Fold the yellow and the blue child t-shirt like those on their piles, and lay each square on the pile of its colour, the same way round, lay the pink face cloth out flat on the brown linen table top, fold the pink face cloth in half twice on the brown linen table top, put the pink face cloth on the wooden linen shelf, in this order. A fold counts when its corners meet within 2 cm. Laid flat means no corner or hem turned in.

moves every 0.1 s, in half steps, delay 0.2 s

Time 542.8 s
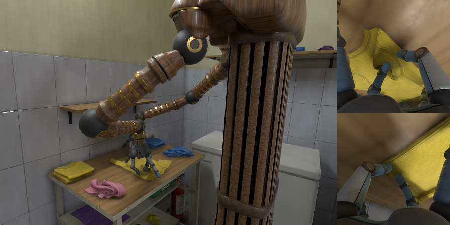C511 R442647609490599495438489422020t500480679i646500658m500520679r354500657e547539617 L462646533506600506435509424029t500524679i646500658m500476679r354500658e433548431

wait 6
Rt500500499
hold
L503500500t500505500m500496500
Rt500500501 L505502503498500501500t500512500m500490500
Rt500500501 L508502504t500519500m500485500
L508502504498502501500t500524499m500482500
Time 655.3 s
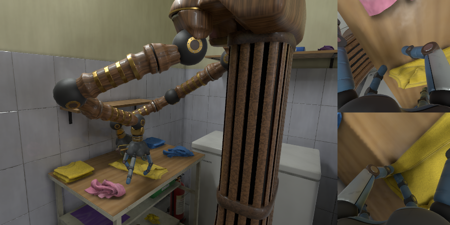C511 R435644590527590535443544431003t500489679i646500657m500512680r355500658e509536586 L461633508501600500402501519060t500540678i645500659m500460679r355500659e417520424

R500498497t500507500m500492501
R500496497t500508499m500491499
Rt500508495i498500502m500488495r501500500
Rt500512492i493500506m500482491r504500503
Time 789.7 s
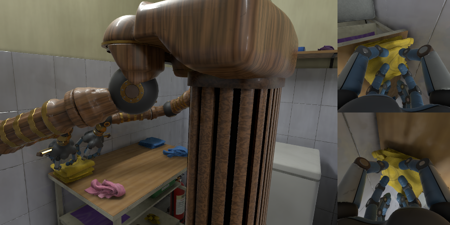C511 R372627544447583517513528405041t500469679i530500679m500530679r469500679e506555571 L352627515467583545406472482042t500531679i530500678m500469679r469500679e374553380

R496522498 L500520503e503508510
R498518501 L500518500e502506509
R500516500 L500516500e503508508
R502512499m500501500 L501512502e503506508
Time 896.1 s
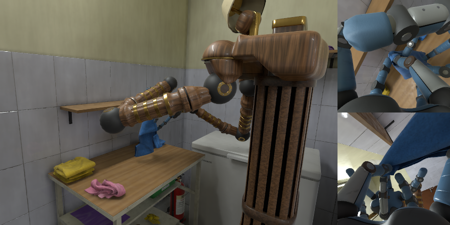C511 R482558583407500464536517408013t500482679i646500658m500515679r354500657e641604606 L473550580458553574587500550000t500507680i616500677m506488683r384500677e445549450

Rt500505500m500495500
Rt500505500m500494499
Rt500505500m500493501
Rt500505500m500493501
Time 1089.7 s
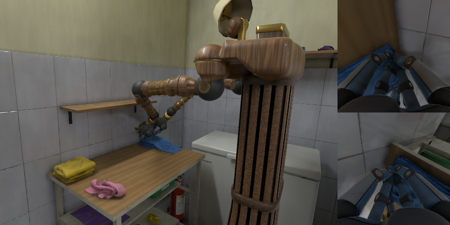C511 R467632693441578521526544414001t500491682i511499683m496511684r489499684e586505674 L446632664460577549410456496000t500508681i512501681m498491683r488501684e461521541

R498482501501502504500 L499484498
R498484501 L497484500501502502500
R497486500501500502500 L497484500502502503500
R496484501502500503500 L494484499
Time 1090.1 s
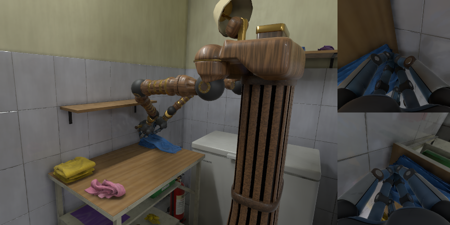C511 R467629694439576522525545414001t500491682i511499683m496511684r489499684e589505675 L446629664460577550411455496000t500508681i512501681m498491683r488501684e460519540

R496484501502500503500 L494484499502500503500
R496486501502500503500 L496486501
R494488502502500503500 L496488501502500503500
R492490503502500503500 L492490503
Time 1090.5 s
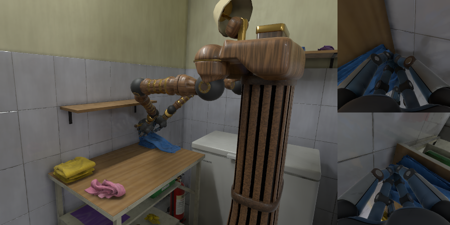C511 R466626695438575523524547415001t500491682i511499683m496511684r489499684e590505675 L444626665458575551412454496000t500508681i512501681m498491683r488501684e460518540

R492492503 L492492503502500503500
R494494502501500502500 L494492502
R497494500
R500496497501500502500
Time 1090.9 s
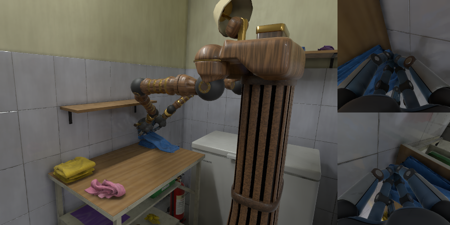C511 R464624696437573524523548415001t500491682i511499683m496511684r489499684e590505675 L442624666457573552412452495000t500508681i512501681m498491683r488501684e460518540

hold
hold
hold
hold
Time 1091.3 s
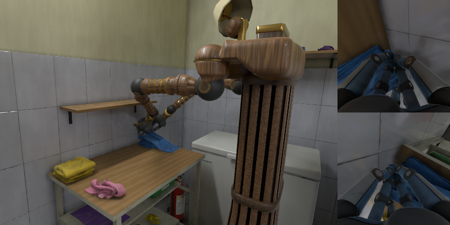C511 R464624696436573524523548415001t500491682i511499683m496511684r489499684e591506676 L442624666457573552413452495000t500508681i512501681m498491683r488501684e460518540

hold
R502500499 L499502498
R500504500 L499506498
R499508498499500498500 L498508497
R499510498 L498508497
R499508498 L499510498
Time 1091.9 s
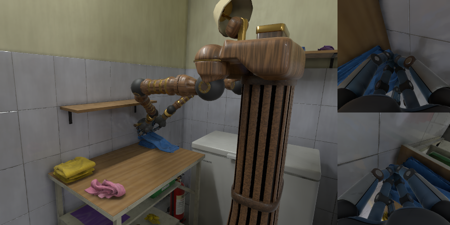C511 R464626696437573524523548415001t500491682i511499683m496511684r489499684e590507675 L442626666457573552412452495000t500508681i512501681m498491683r488501684e460519540

R499510496 L500510500499498498500
R500510497500498497500 L500510497
R500510497 L502510496e509512508
R502510496499500498500 L502510493500500497500e507510509
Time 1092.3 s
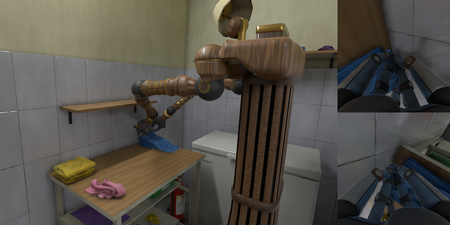C511 R464629696437574523524547415001t500491682i511499683m496511684r489499684e588508675 L442628667457574551412452495000t500508681i512501681m498491683r488501684e461521541

R508510494498502497500 L505510493
R509510493 L507510492498500497500
R510508490498500497500 L510510490
R511508489 L511508489498500497500
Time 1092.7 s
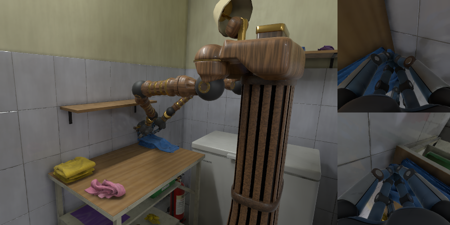C511 R464631696438575523524546415001t500491682i511499683m496511684r489499684e587508675 L442631666458575551411454495000t500508681i512501681m498491683r488501684e462522542

R510508490498500497500 L510508490
R508510491 L508508491498500497500
R507506492499500496500 L509508493
R508506491 L508506494499500498500
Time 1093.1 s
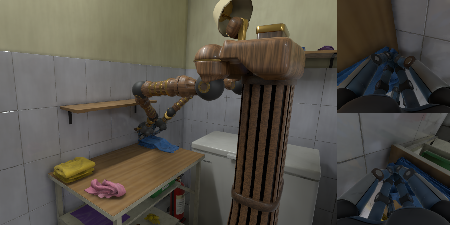C511 R466634694440577521525544414001t500491682i511499683m496511684r489499684e586508675 L444634664460577550410456496000t500508681i512501681m498491683r488501684e462523541

R505504491499500498500 L507506492499500498500
R507508492499500498500 L507504492499500498500
R505506493 L506504495499500498500
R503502495499500498500 L503504495
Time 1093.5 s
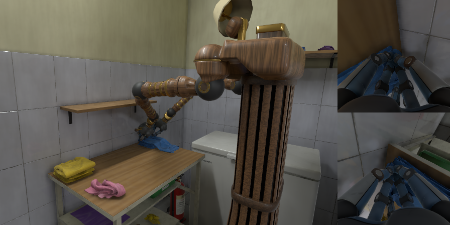C511 R468635693441578521526543413001t500491682i511499683m496511684r489499684e585507674 L446635664461578549410457497000t500509681i512501681m498491683r488501684e462524541

hold
L502502496
hold
Lt500487492
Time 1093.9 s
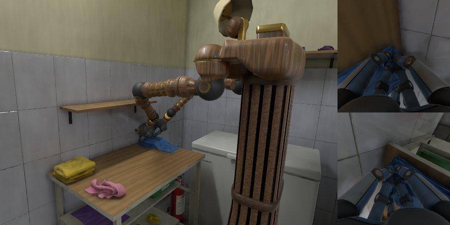C511 R468635693442579520526542413001t500491682i511499683m496511684r489499684e584507674 L446636664461578549410457497000t500509681i512501681m498491683r488501684e462524541

L500500497t500494495i490499493m502512494r515499493
Lt500507498i504498497m502495497r498499496
L499498496t500516498i517498501m502483497r487498496
L498496497t500516499i515498499m502480496r486498495
L496494498t500512500i513499500m502478498r486498498
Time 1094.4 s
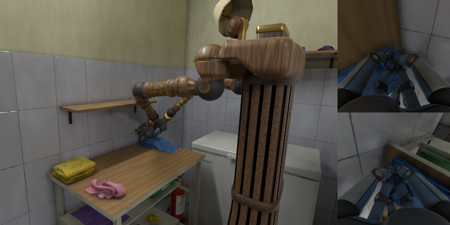C511 R468635693442579520526542413001t500491682i511499683m496511684r489499684e584507674 L446636664461578549410457497007t500515679i516501679m499489681r486502682e462524541

L499494498i504500499m502482498r492500499
L499494498m502486500
L499494498i499500500m502489501
hold
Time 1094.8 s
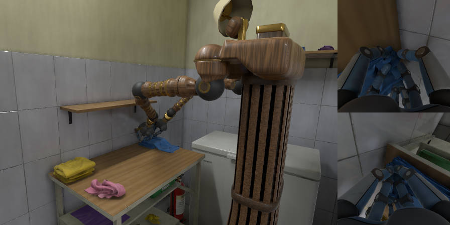C511 R468635693442579520526542413001t500491682i511499683m496511684r489499684e584507674 L445635664461578548410457497037t500527679i528500679m500471675r474500679e462523541

L500496497m501495503
Lm501498504
L500498497m501499504
Lm500500503
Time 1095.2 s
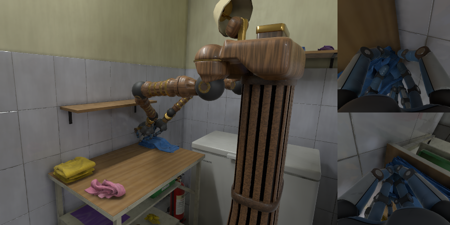C511 R468635693442579520526542413001t500491682i511499683m496511684r489499684e584507674 L445634664461578548410457497040t500527679i527500679m501467677r473500679e461523541

Lm500500503
Lm500501502
Lm500501501
Li501500500r499500500
L501488494t500504500i504500500m500496500r496500500
L504474489
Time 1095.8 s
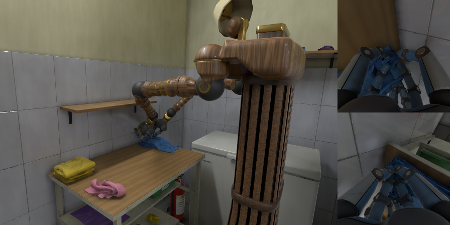C511 R468635693442579520526542413001t500491682i511499683m496511684r489499684e584507674 L445634664462579549409458497037t500527679i527500679m500471680r473500679e461523541

L508468484e495474497
L515472480499500498500m500500499e495478497
L519480475e493486495
L524490469498498497500m500502499
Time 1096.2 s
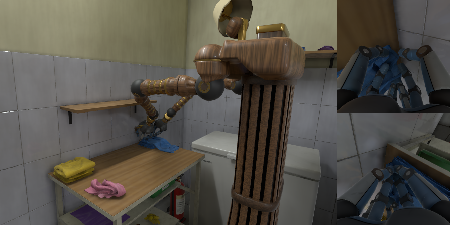C511 R468635693442579520526542413001t500491682i511499683m496511684r489499684e584507674 L446629662461578549410457497044t500531679i530500679m500467680r470500679e459517539

L530492464498498497500
L538494457496498495500
L541496452495498497500
L547496450495498497500e494486492
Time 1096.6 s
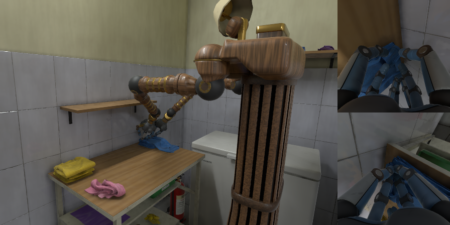C511 R468635693442579520526542413001t500491682i511499683m496511684r489499684e584507674 L452627655462580547409459496042t500531679i531500679m500469679r469500679e456514535

L553498451495498497500e496486495
Re486504496 L551498452495498497500e496490495
L553500458493498495500e501494502
L555500464492496493500
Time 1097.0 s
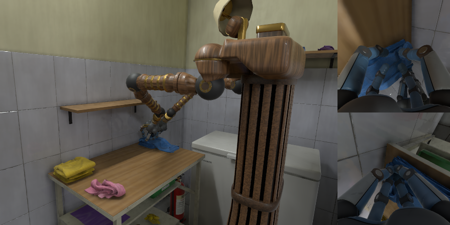C511 R468635693442579520526542413001t500491682i511499683m496511684r489499684e584507674 L463626644464582544408461496042t500531679i531500679m500469679r469500679e454511533

L562502472492496493500
L568510477492496493500
L569512484492496493500e523512533
L568514489492496493500
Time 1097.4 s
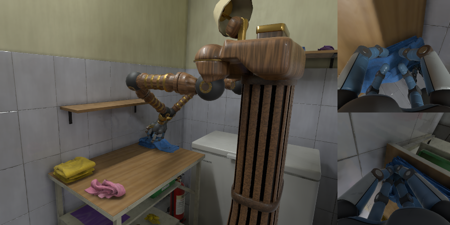C511 R468635693442579520526542413001t500491682i511499683m496511684r489499684e584507674 L476627637467586539406465496042t500531679i531500679m500469679r469500679e456511534

L567516495491496495500
L563518499492496493500
L557514504493498495500
L551516506495498497500
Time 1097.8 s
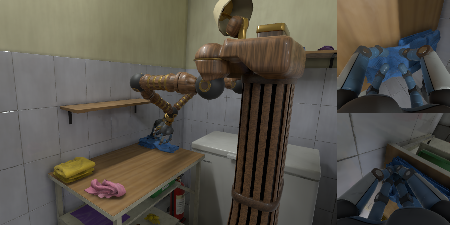C511 R468635693442579520526542413001t500491682i511499683m496511684r489499684e584507674 L491631636469590532405469495042t500531679i531500679m500469679r469500679e461514541

L543518509495498497500e530520532
L540522515e529520530
L538522516498498497500e530524528
L534520517
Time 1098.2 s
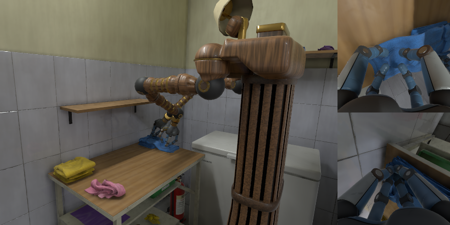C511 R468635693442579520526542413001t500491682i511499683m496511684r489499684e584507674 L501635638471592528404472495042t500531679i531500679m500469679r469500679e467518548

L531518516499500498500
L527522515499500498500
L516510510
L507502502
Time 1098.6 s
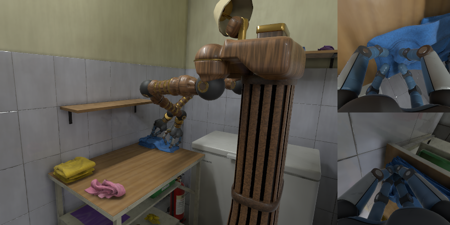C511 R468636693442579520526542413001t500490682i511499683m496511684r489498684e584507674 L509641642473593526404473494042t500531679i531500679m500469679r469500679e473523553

R502500496
hold
hold
L502500499
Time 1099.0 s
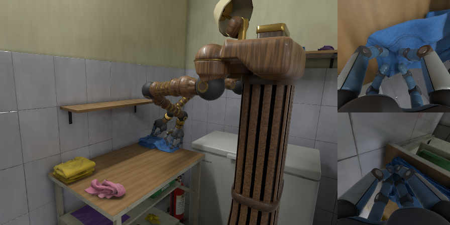C511 R468636693442579520526542413001t500490682i511499683m496511684r489498684e584507674 L510642643473593526404473494042t500531679i531500679m500469679r469500679e474524553

L501504502
L501508502
L503508500499500498500
L503508500
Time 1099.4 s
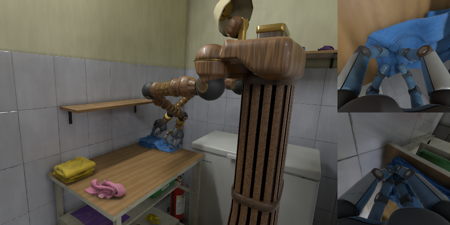C511 R468636693442579520526542413001t500490682i511499683m496511684r489498684e584507674 L510643644473593526404473494042t500531679i531500679m500469679r469500679e474525554

L501508502
L501508502
L501508502
hold
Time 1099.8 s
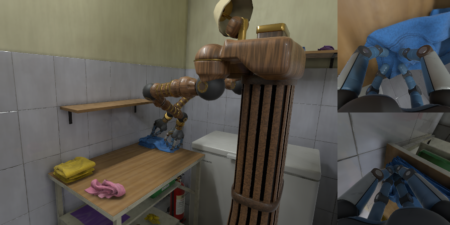C511 R468636693442579520526542413001t500490682i511499683m496511684r489498684e584507674 L511645644473593525404474494042t500531679i531500679m500469679r469500679e475526554

hold
L502498496
L504500492
L505500491e501498502
L506498488
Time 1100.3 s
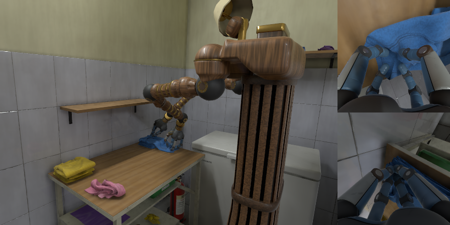C511 R468636693442579520526542413001t500490682i511499683m496511684r489498684e584507674 L511646644473593526404474494042t500531679i530500679m500469679r469500679e476527554

L506498488
L506498488i501499500
L507500487
L507500487
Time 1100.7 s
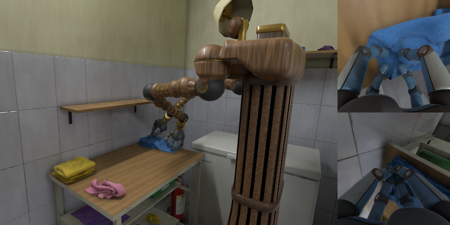C511 R468636693442579520526542413001t500490682i511499683m496511684r489498684e584507674 L512646643473593526404474494042t500531679i530500679m500470679r469500679e475526554

L507498489
L505498491
L505498491
L504500492
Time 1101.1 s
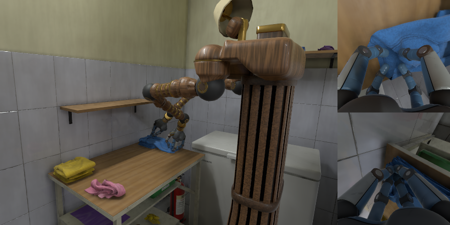C511 R468636693442579520526542413001t500490682i511499683m496511684r489498684e584507674 L514646640473593526404474494042t500531679i530500678m500470679r469500679e475526554

L502500493
hold
L500498497
Li501500501
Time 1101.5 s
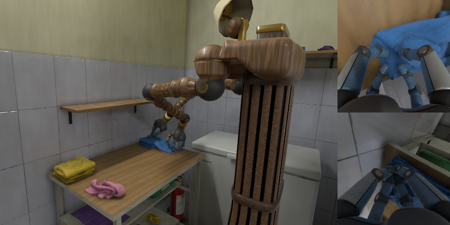C511 R468636693442579520526542413001t500490682i511499683m496511684r489498684e584507674 L514646639473593526404474494042t500531679i530500678m500470679r469500679e475526554

hold
L500500497
hold
L500502497
hold
L502502496
L503502495m501499501
L507502492i502500501
L507500489i503499501m501498501
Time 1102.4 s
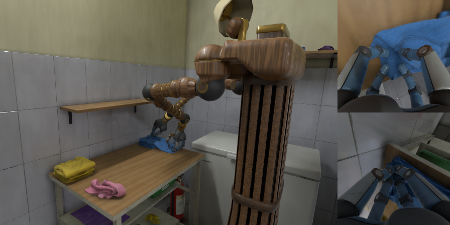C511 R468636693442579520526542413001t500490682i511499683m496511684r489498684e584507674 L515646639473593526404474494041t500531679i529501678m499471678r469500679e475526554

L507500489
L507500489i504498501m502497501
L508502488m502497501
L508502488e507502505
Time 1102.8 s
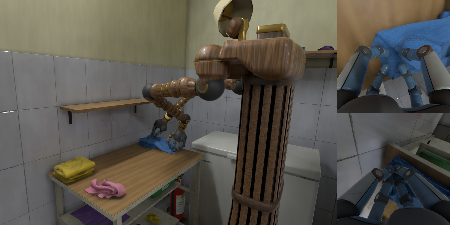C511 R468636693442579520526542413001t500490682i511499683m496511684r489498684e584507674 L516646638473593526404474494041t500531679i530501678m499471679r469500679e474527554

L508502491m502496501e507500505
L508500491i504498502
L507500489
L504502492i504498502m501496502
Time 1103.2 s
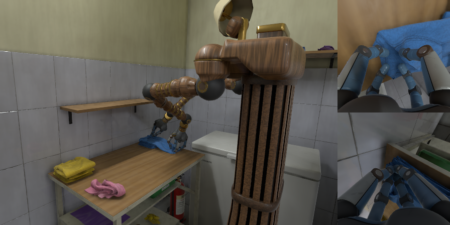C511 R468636693442579520526542413001t500490682i511499683m496511684r489498684e584507674 L518646636473593526404474494041t500531679i530501678m500470678r469500679e475526554

L503502495
hold
Lm502496502
hold
Rt500514492i480501490 Li505498502
R500500497t500506495i488501493m504488493r514502493
R499498498t500493498i504501496m504504496r498502496 Lm502495502
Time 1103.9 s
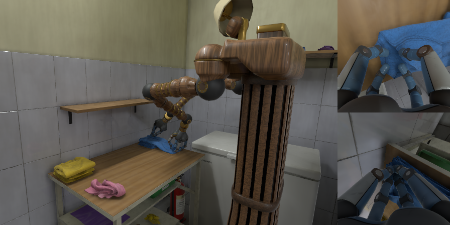C511 R468636693442579520526542413001t500490682i511499683m496511684r489498684e584507674 L518646635473593526404474494042t500531679i530500679m500470679r469500679e475526554

R499496498t500486498i515501497m504515496r486502496
R500494500t500486498i519501499m504519498r484502495
R500494500t500488500i516501498m503519498r482501500
R500494500t500495499i507501499m502515498r491500499
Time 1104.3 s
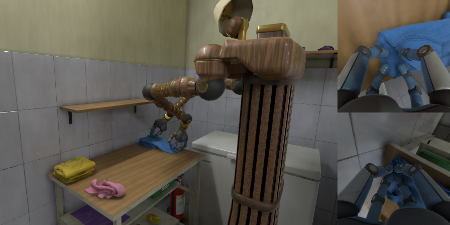C511 R468635693442579520526542413021t500479679i521500680m499519679r482500679e584506674 L518646635473593526404474494042t500531679i530500679m500470679r469500679e475526554

R499494498t500498500i500500499m502511499 Li505497502
R499494498m502508500
R499494498m501505502
Ri499500500m501503502 Lm502495502
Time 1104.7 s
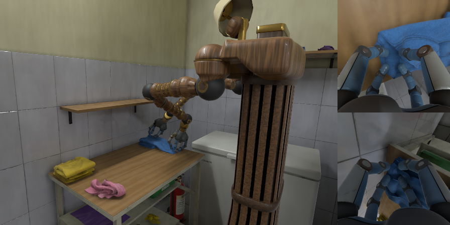C511 R467634694442579520526542413038t500473679i528500679m501531676r473500679e583505673 L518646635473593526404474494042t500531679i531500679m500470679r469500679e475526554

R500496497m500501503
Rm500499502 Li505498502
R500498497m500499502
Rm500498502
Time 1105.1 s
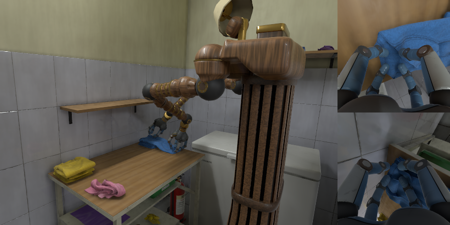C511 R467634694442579520527542413039t500473679i527500679m501531678r473500679e583504673 L518646635473593526404474494042t500531679i531500679m500469679r469500679e475526554

Rm499498501
Rm499497501 Lm502494502
hold
Rm500498500 Lm502494501
hold
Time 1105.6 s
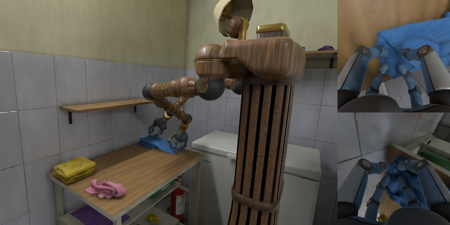C511 R467634694442579520527542413036t500473679i527500679m500529680r473500679e583504673 L518646635473593526404474494042t500531679i531500679m500469679r469500679e475526554

Rm500499499
hold
Rt500498500i502500500m500502499r498500500 Lt500502500i508498502m501494502r497500500
R502490496t500492500i508500500m500508500r492500500 L502496496t500504500i510498502m501492502r496500500
R505480496 L502490496i511498502m501491502
R508476497 L499486496
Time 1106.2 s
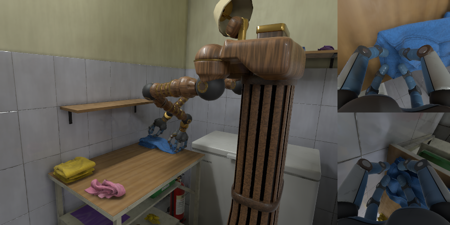C511 R467633694442579520527542413038t500471679i529500679m500529679r471500678e583504673 L518646635473593525404474494047t500533679i533499679m501466679r468500679e475525554

R511476494 L498482494i505500501m499497501
R514480489 L497480492501500502500i497502499m499503499
R520482487 L495482491504502502500i495502499m499505499
R535488480500498500500 L489482483507506505500i494501499
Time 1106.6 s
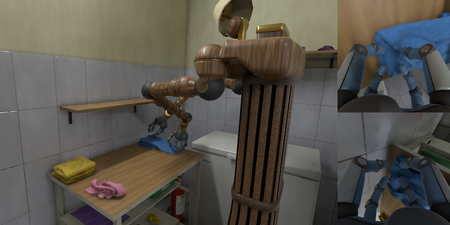C511 R469629693442579520526542413049t500465679i535500679m500534679r465500679e586500674 L518642635473593526404474494055t500535679i541498681m501460680r466500679e473523553

R550492470500496500500 L479482476512508508500i497500499e479480483
R566494461 L472484471513510510500i498500499
R574494454500498500500 L471486470513510510500
R575498453500498500500 L473492475512508508500m500501500
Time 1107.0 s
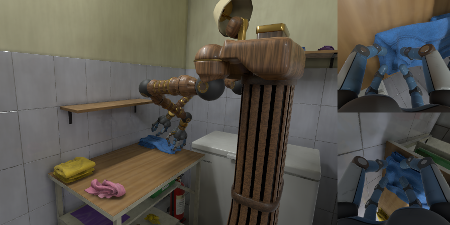C511 R480627688442579520528542414050t500465679i535500679m500534679r465500679e597499676 L513639631470589534405469498051t500535679i535500679m500464679r466500679e469519549

R571502454500496500500 L481498479509508508500
R568506457 L485500484509506508500
R565508459 L489500489508506507500
R563512460500498500500 L491502492507506505500
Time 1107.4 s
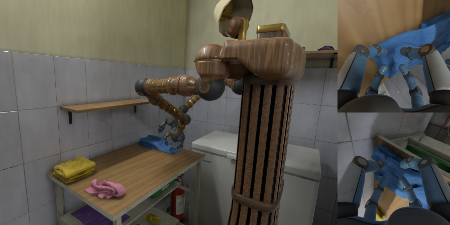C511 R496627678441579519530543414050t500465679i535500679m500534679r465500679e614502678 L508637627467584543407463501050t500535679i535500679m500465679r466500679e464519545

R561516462500496500500 L493504491507504505500
R557516463499496498500 L495504491507504505500
R553516463 L498504494507506505500
R545514464500498500500 L499506496e501502502
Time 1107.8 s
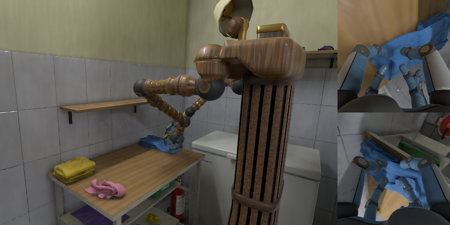C511 R509630670441579518531542415050t500465679i535500679m500534679r465500679e627507678 L507638626465580548409459502050t500535679i535500679m500465679r466500679e463520543

R542514466 L500508497
R538514470 L502508499
R532514472 L502510499
R527512479 L499508498
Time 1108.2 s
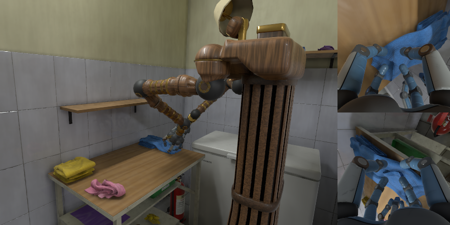C511 R519634663441579517532542415050t500465679i535500679m500534679r465500679e637512677 L507640626465579550409458503050t500535679i535500679m500465679r466500679e463521543

R522510480 L500508497
R513504487
L500500497
hold
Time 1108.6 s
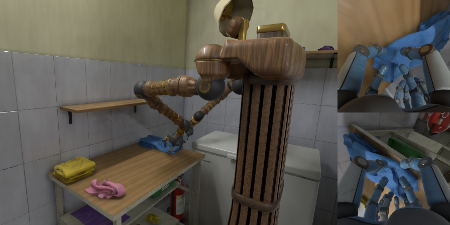C511 R523636660441579517532542415050t500465679i535500679m500534679r465500679e641515676 L507642626465579550409458503050t500535679i535500679m500465679r466500679e463523543

hold
L498500494
L495500491
L493500488
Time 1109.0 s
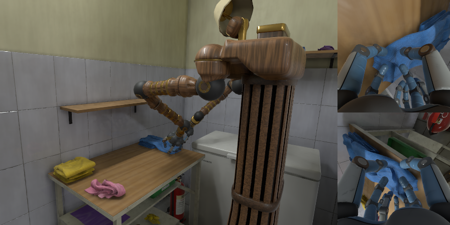C511 R523636660441579517532542415050t500465679i535500679m500534679r465500679e641515676 L506642625465579550409458503050t500535679i535500679m500465679r466500679e463523543

L493498488502500499500
L495500491
L498502494
L498504497
